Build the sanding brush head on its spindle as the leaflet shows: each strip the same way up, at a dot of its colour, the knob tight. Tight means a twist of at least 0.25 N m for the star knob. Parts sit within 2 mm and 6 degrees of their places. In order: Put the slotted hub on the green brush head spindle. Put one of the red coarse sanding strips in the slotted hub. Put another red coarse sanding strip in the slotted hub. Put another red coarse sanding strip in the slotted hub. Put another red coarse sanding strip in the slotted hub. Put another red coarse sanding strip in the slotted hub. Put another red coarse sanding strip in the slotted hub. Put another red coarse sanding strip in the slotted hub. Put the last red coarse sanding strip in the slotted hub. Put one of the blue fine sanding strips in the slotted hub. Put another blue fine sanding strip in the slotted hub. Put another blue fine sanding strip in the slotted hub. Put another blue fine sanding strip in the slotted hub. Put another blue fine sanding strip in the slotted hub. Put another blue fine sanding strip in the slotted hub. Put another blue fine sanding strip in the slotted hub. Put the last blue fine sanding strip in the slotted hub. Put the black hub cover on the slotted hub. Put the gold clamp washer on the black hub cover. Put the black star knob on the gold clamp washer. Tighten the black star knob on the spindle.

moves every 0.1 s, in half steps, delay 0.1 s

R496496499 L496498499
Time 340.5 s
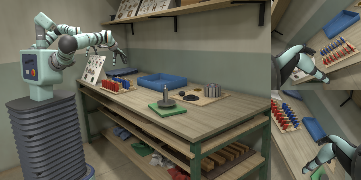C516 R464550592500600500565500576081t513490603i518589604m503590605e410511512 L404539667500600500435500424081t513510603i518411604m503410605e332485699

R496490499e491466504 L496490499e495478487
R496474499e477416513 L495474497e482442468
R495458497500500498500e475392519 L493458496500500498500e476424458
R495456497e484398519 L494456499e482428461
R496464501e494414519 L496464501e488440469
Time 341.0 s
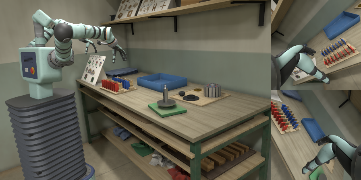C516 R463544591500600500565500576081t513490603i518589604m503590605e405496514 L403532667500600500435501424081t513510603i518411604m503410605e329474693

R499482504e500440518 L499482504e495460476
R501496504500500502500e501472513 L503496505e499482485
Re499494506
hold
L494494499500500500500
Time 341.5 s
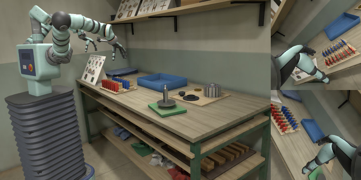C516 R464541592499600500565501576081t513490603i518589604m503590605e404482518 L404530667500600500435500424081t513510603i518411604m503410605e327465688

hold
B501499497
B503497490
B505494479
B508490468
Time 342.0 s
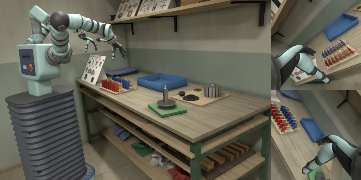C516 R464540589500600500567500575081t513490603i518589604m503590605e404482517 L406529665500600500434500425081t513510603i518411604m503410605e329465688

B511487458
B514485449
B515482442
B517479435
R496496498 B518478429
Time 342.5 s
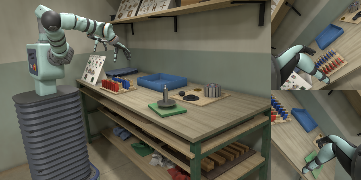C516 R471541563500600500579500561081t513490603i518589604m503590605e398482504 L428530649500600500421500439081t513510603i518411604m503410605e353465685

B519477426
B519476424
B519476423
B519477424
L496496501 B518478428
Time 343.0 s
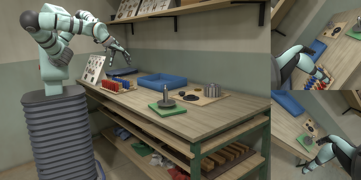C516 R470541520500600500594500535081t513490603i518589604m503590605e383482486 L453530615500600500406500465081t513510603i518411604m503410605e392465672

B517479432
B516480438
B514483446
B512486454
B510489463
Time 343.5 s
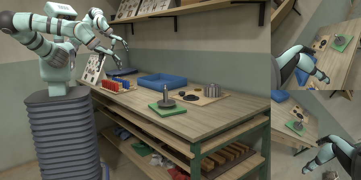C516 R459541485500600500599500510081t513490603i518589604m503590605e364482473 L467530580500600500401500490081t513510603i518411604m503410605e425464649

B507492474
B504496485
B502499493
B503500492
B507500484
